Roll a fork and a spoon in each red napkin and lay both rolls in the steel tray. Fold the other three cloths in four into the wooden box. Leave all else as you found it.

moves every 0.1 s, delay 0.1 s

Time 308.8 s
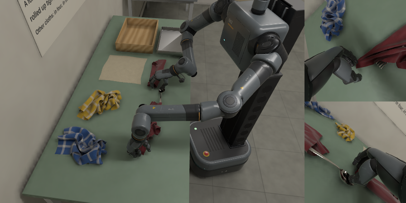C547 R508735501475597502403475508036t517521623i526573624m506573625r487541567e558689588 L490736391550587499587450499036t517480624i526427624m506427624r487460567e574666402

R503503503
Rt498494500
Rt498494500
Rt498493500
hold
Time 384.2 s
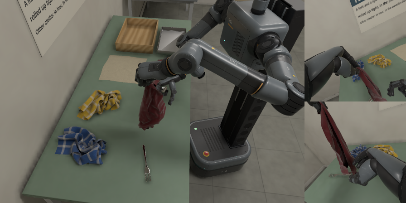C547 R514691427493564424400500509033t517522623i526572624m506572624r487540567e549689547 L493643409485595527598518492000t515461624i524450625m506451625r486458556e609630377

R497501485e496494487
R498502485e499496487
R498501488
R499500492
R500500496
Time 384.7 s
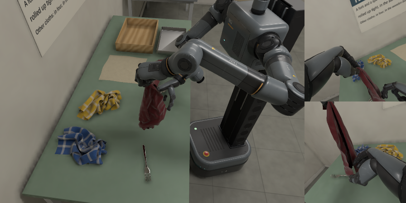C547 R512691421493564424400500509033t517522623i526572624m506572624r487540567e548686542 L493643409485595527598518492000t515461624i524450625m506451625r486458556e609630377

hold
hold
Rt500502500i500498500m500497500
Rt500504500i500496500m500495500
Rt500504500m500495500
Rt500504500i500496500m500495500
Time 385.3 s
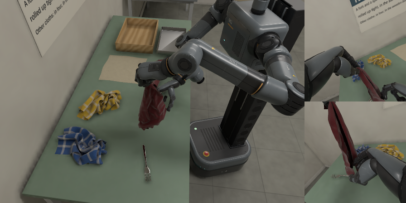C547 R512691420493564424400500509027t517525623i526569624m506569624r487540567e548686540 L493643409485595527598518492000t515461624i524450625m506451625r486458556e609630377

Rt500503500i500496500m500495500
Rt500503500i500496500m500495500
Rt500503500i500496500m500495500
Rt500504500i500496500m500495500
Rt500504500i500496500m500495500
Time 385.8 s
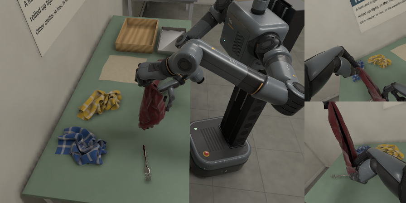C547 R512691420493564424400500509015t517530623i525563624m506560625r487540567e548686541 L493643409485595527598518492000t515461624i524450625m506451625r486458556e609630377

Rt500504500i500496500m500495500
Rt500504500i500496500m500495500
Rt500504500i500496500m500495500
Rt500504500i500496500m500496500
Rt500504500i500496500
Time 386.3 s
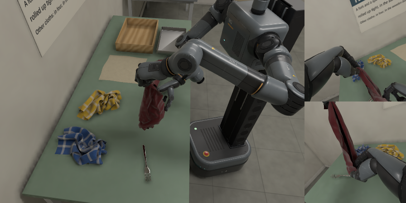C547 R512691420493564424400500509003t517536623i524557624m506553625r487540567e548686541 L493643409485595527598518492000t515461624i524450625m506451625r486458556e609630377

Rt500504500i500496500
Rt500504500i500495500m500497500
Rt500504500i500495500m500496500
Rt500505500i499494499
Rt500507499
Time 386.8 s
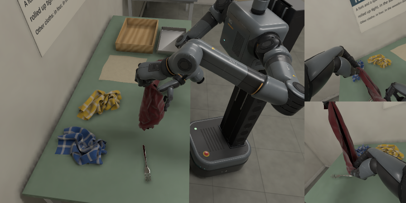C547 R512691420493564424400500509000t517538625i524552625m506550626r487540567e548686541 L493643409485595527598518492000t515461624i524450625m506451625r486458556e609630377

Rt500508497i500495498m500495497
Rt502518493i499489496m500491495r500500498
Rt503527488i499484493m500486492r500500497
Rt504530487i499483493m500486492r500500497
R500497503501500499500r500500497 L501501499
R501494508503500499500t504529487r500500497 L503502498
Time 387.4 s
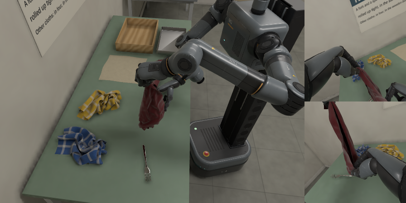C547 R512691420494565424400500509000t517540624i524551625m506548625r487540563e548686541 L493643408485595527598518492000t515461624i524450625m506451625r486458556e609630377

R502489514504500500500r500500497e491492508 L505503496
R503486519506500500500r500500497e487489511 L506503493
R502484521507500499500e489490510 L506504492
R502484522508499499500r500501497 L507505492
R503483522508499499500 L507505492
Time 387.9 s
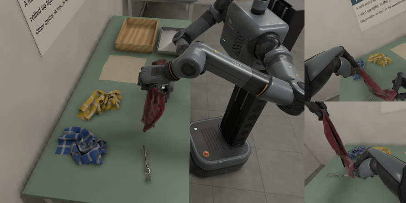C547 R513684430494573432400500508000t517540624i524551625m506548625r487541558e543682546 L496645405485595527598518492000t515461624i524450625m506451625r486458556e613629376

R503484522508500499500 L507505493
R503484521508500499500r500501499 L507504493
R502484520508500500500e489486507 L507505493
R501481518508501500500r500501499e486481504 L508507493500499499500
R501479516509502501500e488481497 L510510493500498498500e512491501
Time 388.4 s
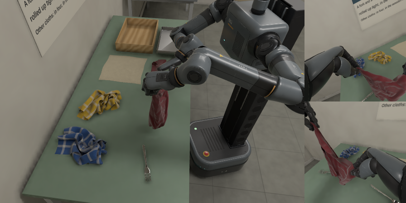C547 R515675442494582443400499509000t517540624i524551625m506546624r486542556e538676549 L500648401485595527598517492000t515461624i524450625m506451625r486458556e619627376

R501477513511503501500e490481490 L512512494500497497500e513489501
R501475511511504502500 L513513494500497496500e513489502
R501475510511504502500 L513514495500497496500e513490502
R500475511511504502500 L512513495500497497500e512491502
R500479509510504501500 L511512496500497497500
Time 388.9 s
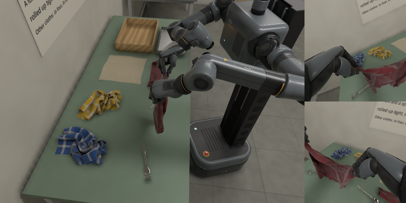C547 R515664449489590458401494514000t517540624i524551625m506546624r486543556e534668544 L507655398489596526599512497000t515461624i524450625m506451625r486458556e625622377

R500484507508503501500 L509508497500497498500
R500491504e496489496 L505505498
L502502499500500499500
R499499500501500500500 L500500500
hold
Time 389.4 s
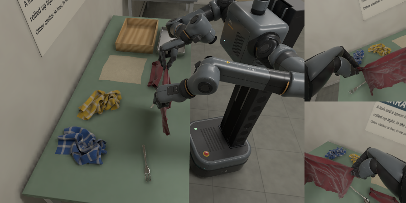C547 R514658451486594468402491517000t517540624i524551625m506546624r486543556e532660540 L510658397491596526600509500000t515461624i524450625m506451625r486458556e628619378

R500500500
hold
hold
hold
hold
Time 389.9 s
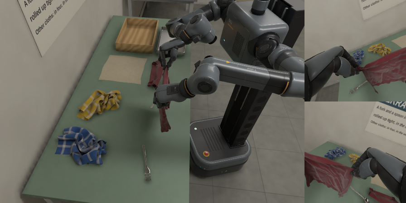C547 R514658451486594468402491517000t517540624i524551625m506546624r486543556e532660540 L510658397491596526600509500000t514461624i524450625m506451625r486458556e628619378

hold
hold
hold
hold
hold
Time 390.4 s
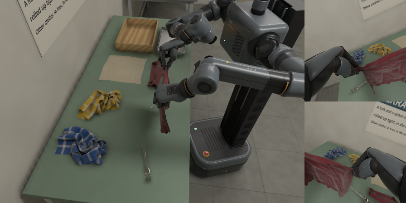C547 R514658451486594468402491517000t517540624i524551625m506546624r486543556e532660540 L510658397491596526600509500000t514461624i524450625m506451625r486458556e628619378

hold
hold
hold
hold
hold
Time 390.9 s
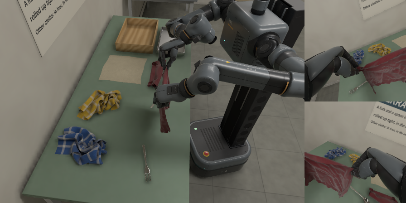C547 R514658451486594468402491517000t517540624i524551625m506546624r486543556e532660540 L510658397491596526600509500000t514461624i524450625m506451625r486458556e628619378

hold
hold
R493501501 L493501501
R484502502501500501500 L484502502500500501500
R474503504 L474503504500500502500
R467504505502500502500 L467504504
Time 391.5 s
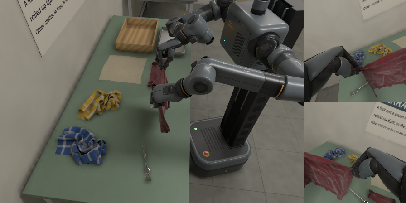C547 R508659452485594469402490517000t517540624i524551625m506546624r486543556e531660542 L504659397490596526599510500000t514461624i524450625m506451625r486458556e622626376

R464504505502501502500 L464504505500500502500
R465503505502501502500 L464504505500499503500
R466504506502500502500e496491510 L465503505500499503500
R466504506502500502500e496490508 L466503505499500503500
R465503505502500502500 L465503504499500503500
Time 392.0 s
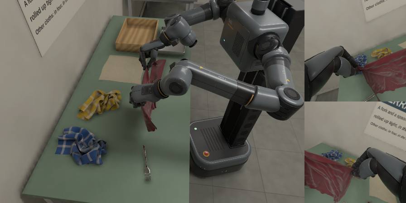C547 R489661455482595474402486517000t517540624i524551625m506546624r486543556e529656547 L484661400487596526599514500000t514461624i524450625m506451625r486458556e602637378

R465504505502500502500 L465505504500500503500
R467506505502501502500 L467506504500499503500
R471507504503501502500 L472506503
R480509503503500501500 L480509503498499502500
R489513501502500501500 L488513502497499501500
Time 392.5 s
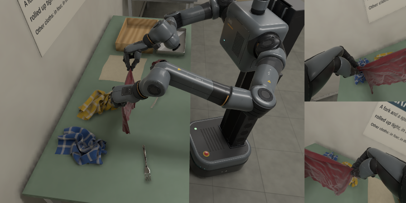C547 R472665457480596479403483517000t517540624i524551625m506546624r486543556e529654546 L468665402484595525599517500000t514461624i524450625m506451625r486458556e588642384

R494516500502501500500 L494516501497498501500
R497517500503501500500 L497516500497498501500e501503500
R501517500503500500500 L501518500497498500500e505502498
R506518499 L505517500498498500500
R510518499501500500500 L510519500498498500500
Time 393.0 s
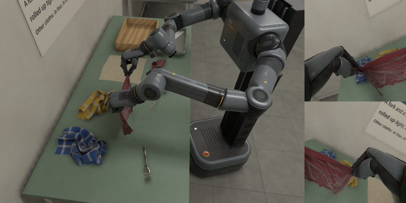C547 R471674457480596483403482517000t517540624i524551625m506546624r486543556e530657546 L467674402483597519599517503000t514461624i524450625m506450625r486458556e588644384

R512518499502499500500 L512518499498498501500
R514518499e501505502 L514518499499498500500
R515519498502500499500e502506502 L515519499499498500500
R516518499502500499500 L516519499498498500500
R517518498502499500500 L517519499498498499500
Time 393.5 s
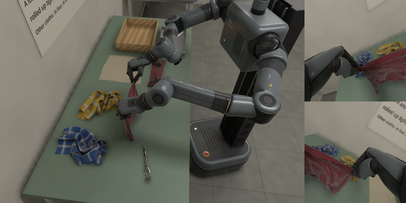C547 R479684457480597486403483515000t517540624i524551625m506546624r486543556e531662547 L474684401482597516598518506000t514461624i524450625m506451625r486458556e597647381

R519518498502499500500 L519518499498498499500
R520518498502500500500 L520518499498498500500
R520518498502500500500 L520518499498498500500
R520518498502499500500 L520518499498498500500
R520518498502499500500 L520519499498497499500
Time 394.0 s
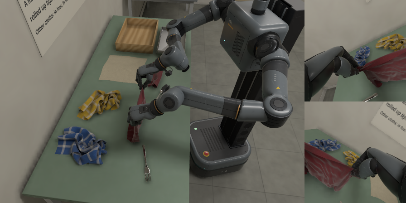C547 R488693456480597489403482514000t517540624i524551625m506546624r486543556e533666547 L484693401482598512598518509000t514460624i524450625m506450625r486458556e605648378

R520519498502500500500 L519519499
R520518498503500500500e504506497 L519518499498498500500
R520518498e503505498 L520518498498498500500
R520518498502499500500 L520518498498498500500
R520519498502499500500 L520519499498497499500
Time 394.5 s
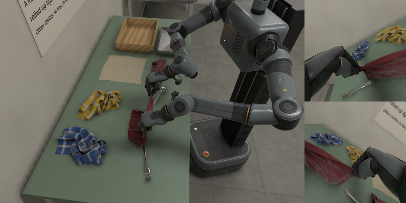C547 R500705455480598493403481512000t517540624i524551625m506546624r486543556e536672546 L496704399481598507598518513000t514460624i524450625m506450625r486458556e616650377

R519518498502500500500 L520519499498497499500
R519518499502500500500 L519518498498498499500
R520518498502500500500 L519518499498498500500
R520518498502500500500 L520519499498498500500
R520519498503499500500 L520519499498498500500
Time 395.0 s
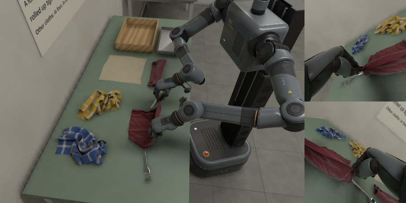C547 R511715454480598496403480511000t517540624i524551625m506546624r486543556e539677543 L507715399482598502597517517000t514460624i524450625m506450625r486458556e624652376

R520518498 L519518498498498500500e513500500
R520518499502500500500 L520519499498497499500e511502501
R520518498502500500500 L520519499
R519518498502499500500 L519518499498498500500
R519518498502499500500e506506494 L519518498498497500500
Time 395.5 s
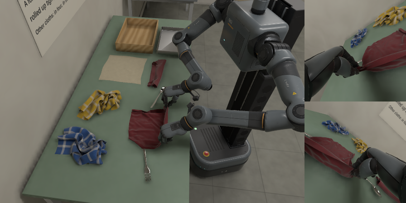C547 R522725453479598500403479509000t517540624i524551625m506546624r486543556e544682540 L517724398482598498596518520000t514460624i524450625m506450625r486458556e631654377

R516515498502500500500e504504494 L516515499
R511510499 L511511499499499499500
R506505500 L505506500
hold
hold
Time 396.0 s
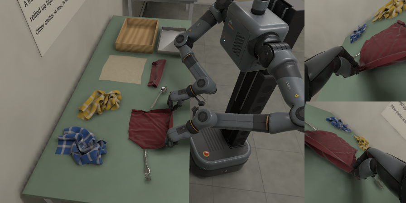C547 R527729452479598502403479508000t517540624i524551625m506546624r486543556e545683538 L522729398483599496596517522000t514460624i524450625m506450625r486458556e635655378

hold
R503501500 L503501499
R506503500 L506503499500499500500
R509505499 L510505499
R512507499 L512507499500499500500
R513508500 L513508498500499500500
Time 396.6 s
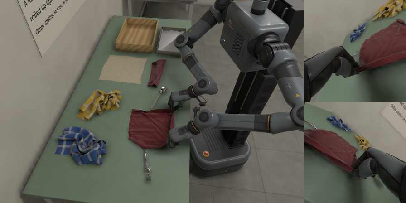C547 R530731452479598502403479509000t517540624i524551625m506546624r486543556e547685538 L526731397483599496596517523000t514460624i524450625m506450625r486458556e637655378

R513507500 L513508498500499500500
R513507500 L512508498500499500500
R513507500 L512508498500499500500
R510506500 L510506498500499500500
R507504499 L507504499500499500500
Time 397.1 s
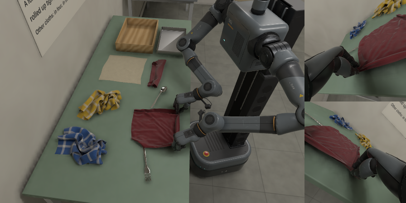C547 R536735452479598502403479509000t517540624i524551625m506546624r486543556e550687537 L532735396483599496595517525000t514460624i524450625m506450625r486458556e642656379

R504502500
L501501500
hold
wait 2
Rt503528488i499485494m500490494r500500501 Lt506472488i499515494m500512493
Rt502517493i500495498m500498497r500499503 Lt504483493i500505498m500504496r500501503
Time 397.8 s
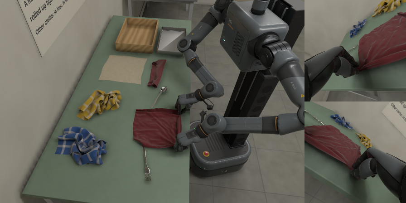C547 R538736452479598502403479508000t517540624i524551625m506546624r486543556e550688536 L534736396483599496595517526000t514461624i524451625m506450625r486458556e643656379

Rt501500498i501506500m500511500r500500506 Lt503500498i501493500m500492499r500502508
Rt500490499i501513500m500516500r500498509 Lt503509500i501486501m500486500r500501507
R500500500t500488500i501513499m500516501 Lt503511500i501486500m500487500r500500506
Rr500499504 Lm500492500r500500504
Rt500496501i500503500m500503501 Lt500504500i500497499m500498500
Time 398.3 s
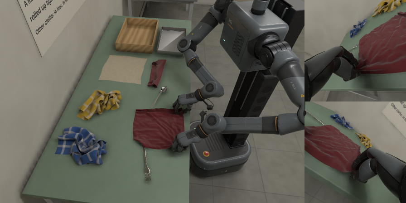C547 R538736452479598502403479508018t517530623i525564625m506564624r487540566e550688536 L534736396483599496595517526018t517470624i525436625m506435624r487459566e643656379

hold
Rt500501500
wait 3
R500497502 L500496499
R500493503 L500493497t500499500
R500489505 L500489496
R500486506e494495504 L499486495
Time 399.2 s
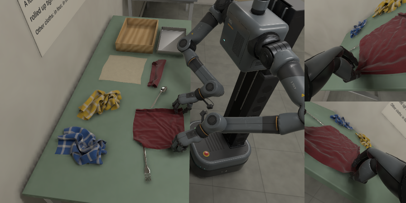C547 R538734453479598502403479508018t517530624i525564625m506564625r487541566e550688537 L534734395483599496595517526019t517471624i525436624m506436625r487459567e643653379

R498484508 L496484493
R493484510500500498500 L491484491500501499500
R487485513500500495500 L484484488500504496500
R481485516500500494500 L479484485501506494500
R478485518499500493500 L476483484501506494500
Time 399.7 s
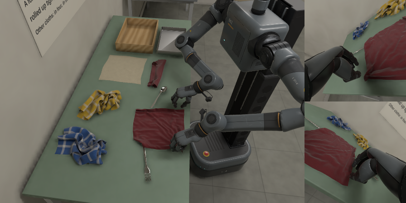C547 R536726457483598501402483508018t517530624i525564625m506564625r487541566e546686542 L530727391486599496596515523018t517470624i525436624m506436625r487459567e639645377

R478484518499500493500 L475483484501505494500
R478484518500500493500e491491521 L475483484501505494500
R478485517500500493500e491490520 L477483484501506494500
R482487514500500494500 L481487488501505495500
R488491510500500496500 L486491492500503497500
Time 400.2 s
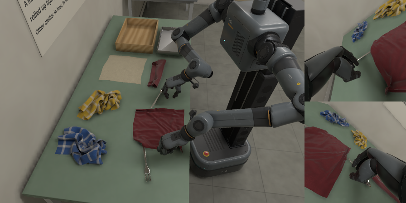C547 R524718467496600500400496508018t517530624i525564625m506564625r487541566e542682554 L517718382497600499599503512018t517470624i525436624m506436625r487459567e627639375

R494495505500500498500 L493495495500502499500
hold
L501500500500500500500
hold
hold
